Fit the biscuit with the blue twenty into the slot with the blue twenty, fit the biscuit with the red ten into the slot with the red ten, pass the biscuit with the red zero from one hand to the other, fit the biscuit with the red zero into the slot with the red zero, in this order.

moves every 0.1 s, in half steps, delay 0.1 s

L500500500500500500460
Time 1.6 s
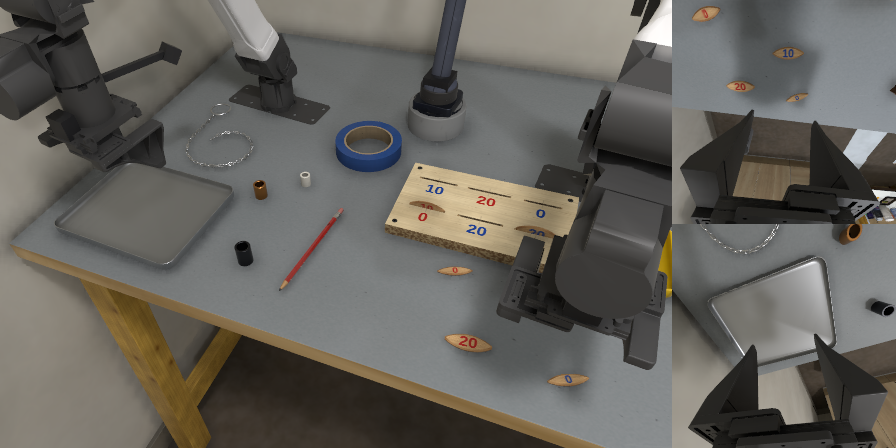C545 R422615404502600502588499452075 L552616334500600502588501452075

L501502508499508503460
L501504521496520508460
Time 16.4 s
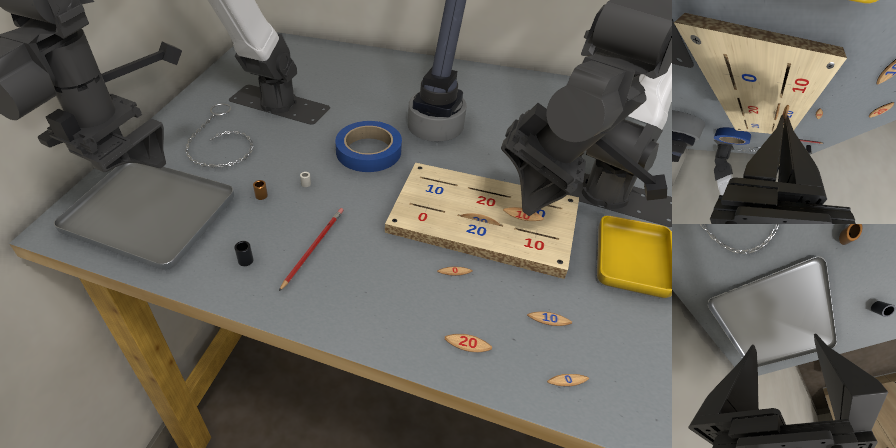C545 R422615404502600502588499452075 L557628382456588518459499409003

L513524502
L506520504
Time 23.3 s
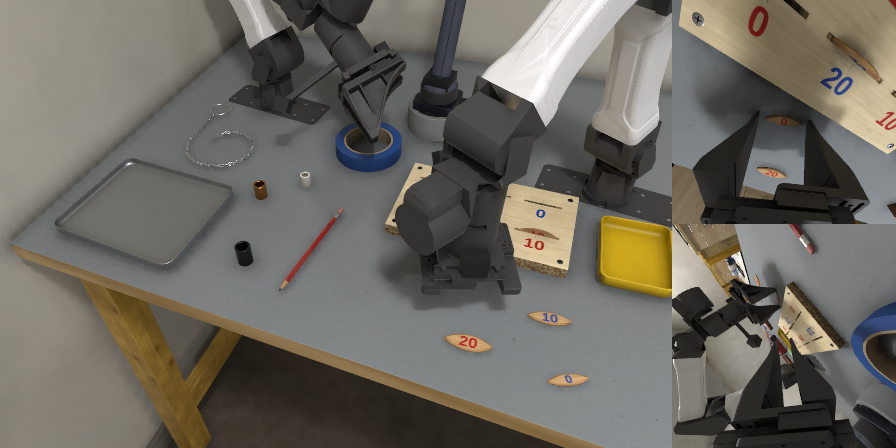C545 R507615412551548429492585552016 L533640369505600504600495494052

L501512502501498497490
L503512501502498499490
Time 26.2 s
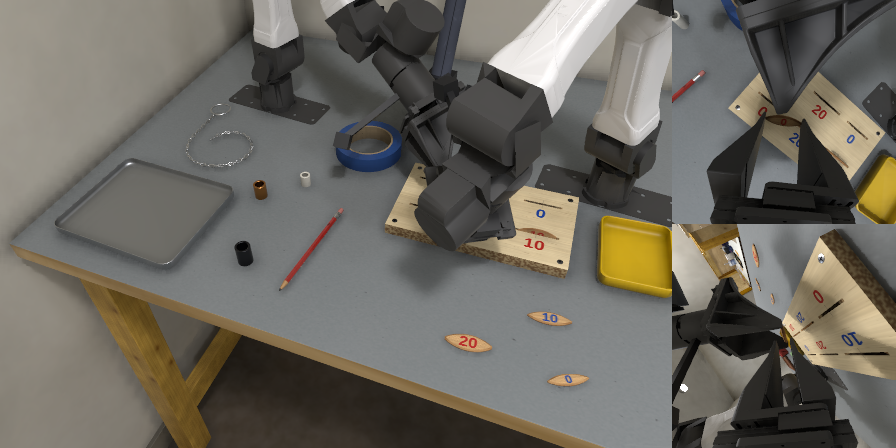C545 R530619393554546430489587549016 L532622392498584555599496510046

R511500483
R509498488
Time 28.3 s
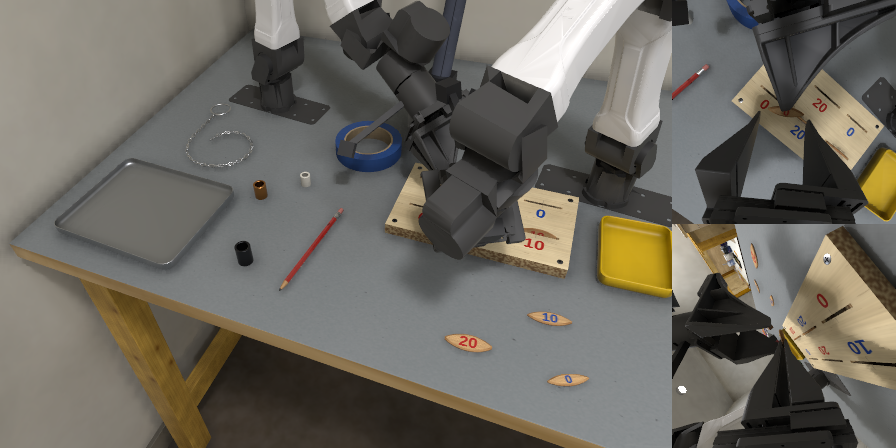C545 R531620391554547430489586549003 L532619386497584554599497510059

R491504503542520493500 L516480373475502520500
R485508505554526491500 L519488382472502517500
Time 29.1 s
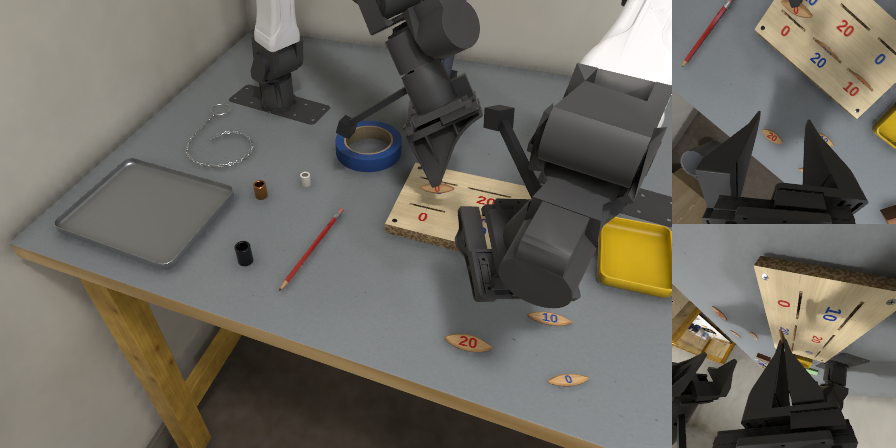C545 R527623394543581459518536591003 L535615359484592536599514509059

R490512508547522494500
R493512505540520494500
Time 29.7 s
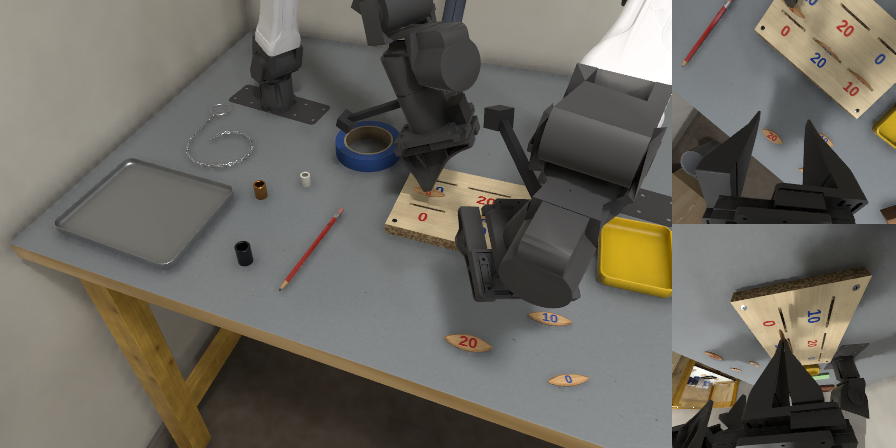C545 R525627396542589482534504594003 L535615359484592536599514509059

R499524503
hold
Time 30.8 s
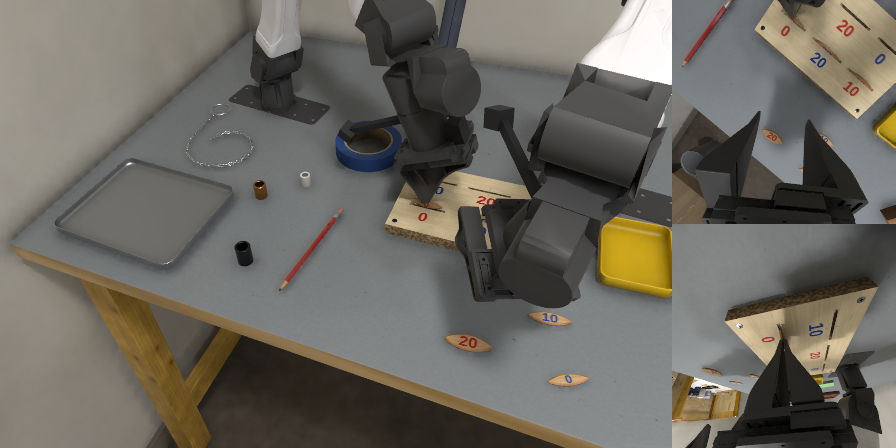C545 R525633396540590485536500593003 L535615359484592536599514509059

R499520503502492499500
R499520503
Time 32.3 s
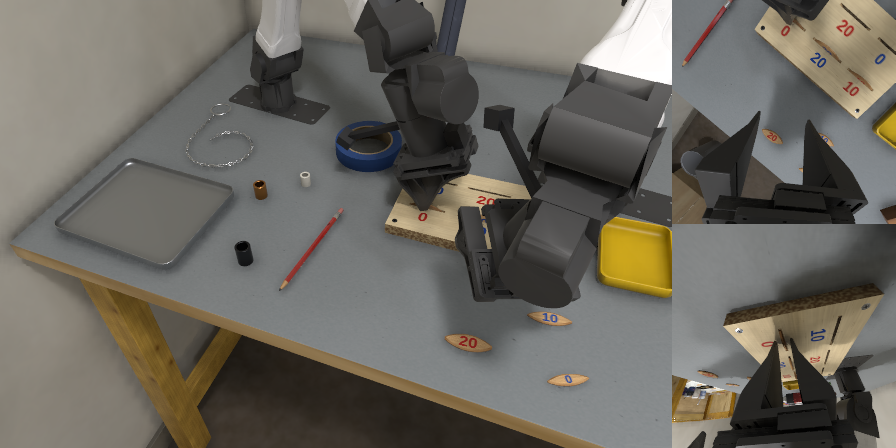C545 R525634396541590486533500595018 L535615359484592536599514509059

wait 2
R501472497499500498500
R499444498
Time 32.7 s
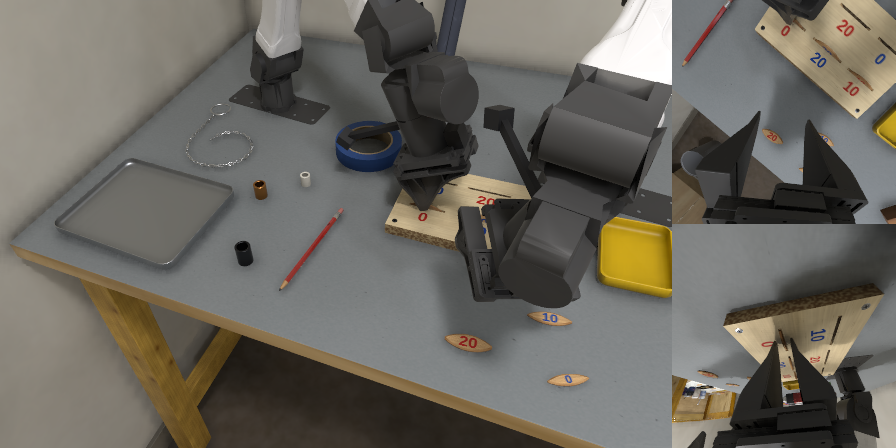C545 R525634396541590486533500595018 L535615359484592536599514509059

R486414503497498497500
R469398509
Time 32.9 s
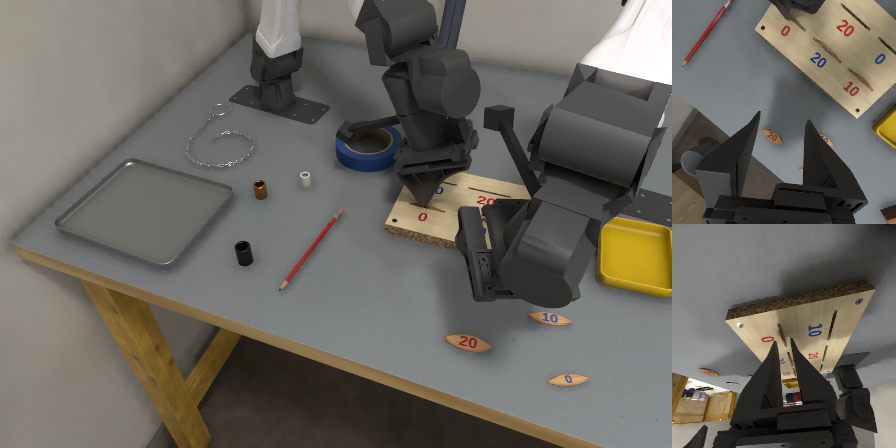C545 R524629397540591487532499595018 L535615359484592536599514509059

R464408513
R472430510
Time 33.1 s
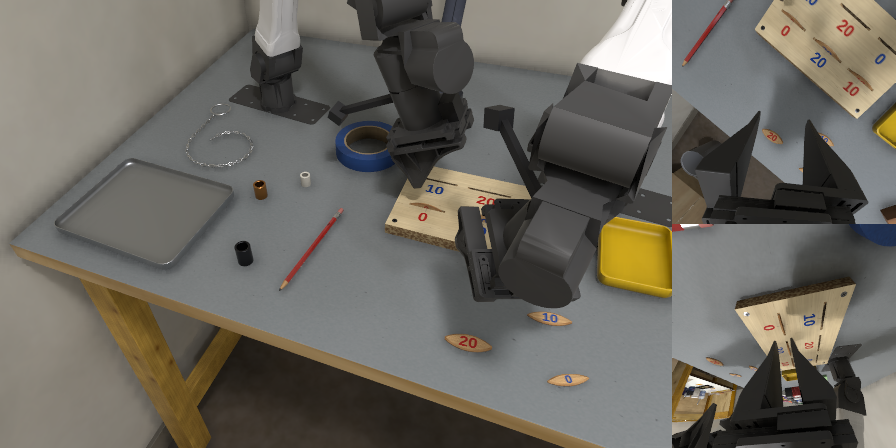C545 R521623398541590487532500595018 L535615359484592536599514509059

R486460507497500497500
hold
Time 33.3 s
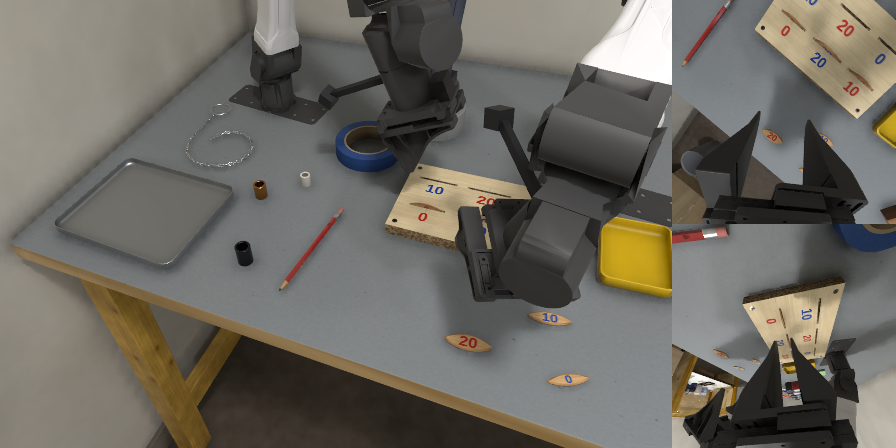C545 R518618399541590486533500595018 L535615359484592536599514509059

hold
R499484498
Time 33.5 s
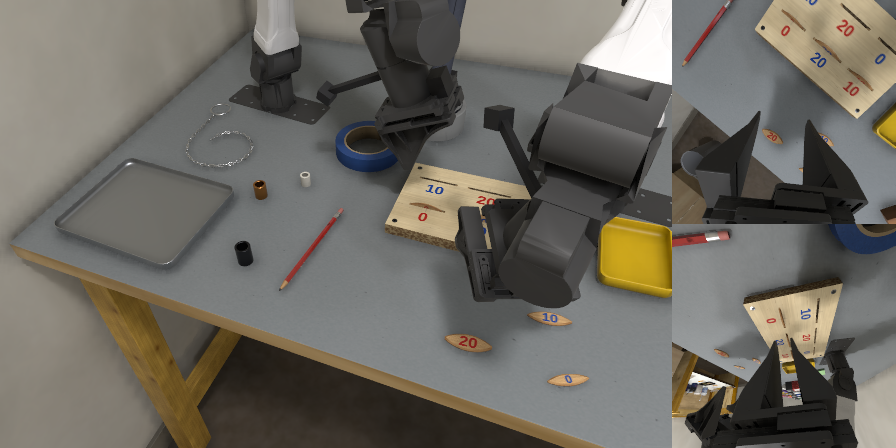C545 R518618399541590486533500595018 L535615359484592536599514509059

hold
hold
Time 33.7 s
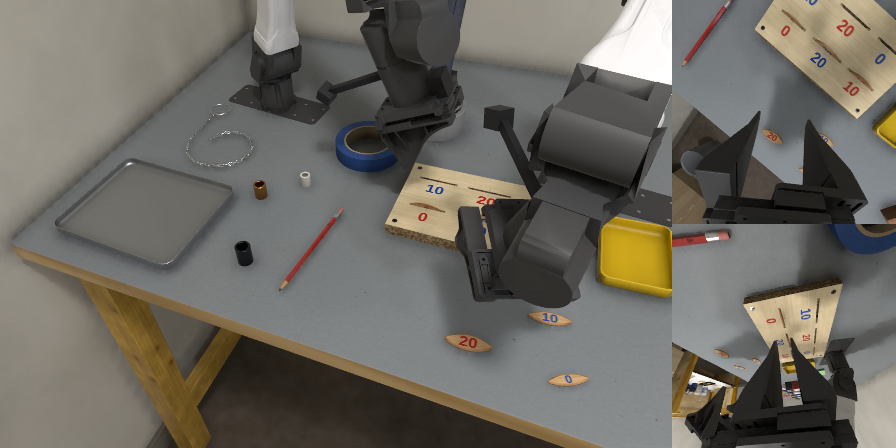C545 R518618399541590486533500595018 L535615359484592536599514509059

hold
hold
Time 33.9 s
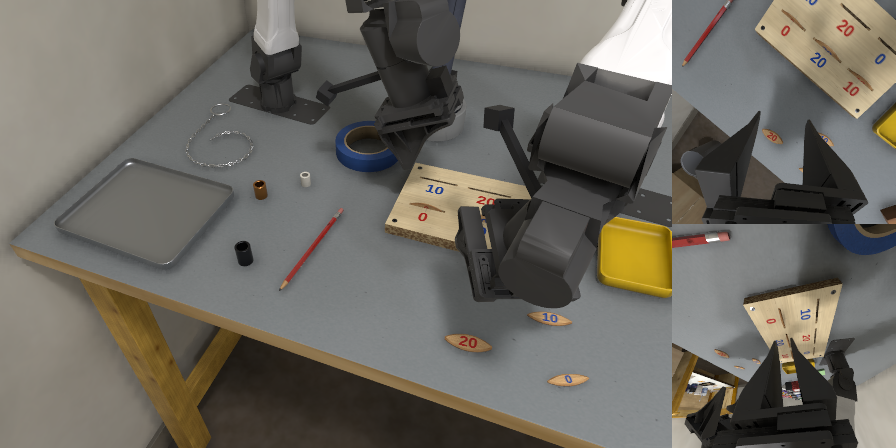C545 R518618399541590486533500595018 L535615359484592536599514509059

hold
hold
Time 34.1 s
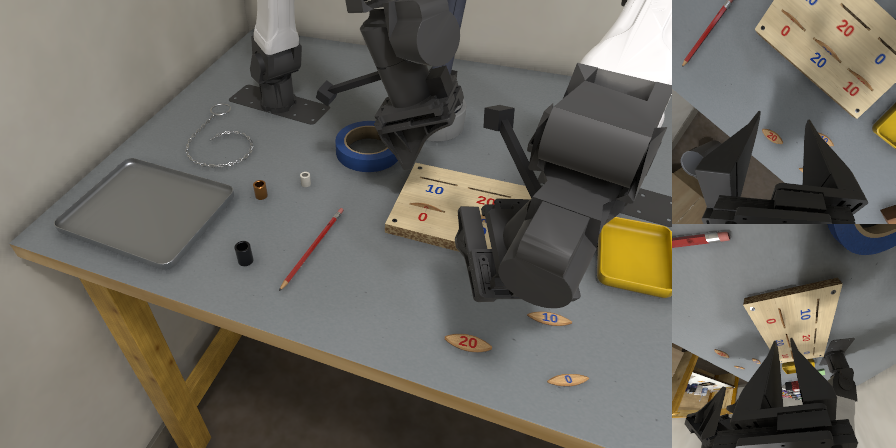C545 R518618399541590486533500595018 L535615359484592536599514509059

done
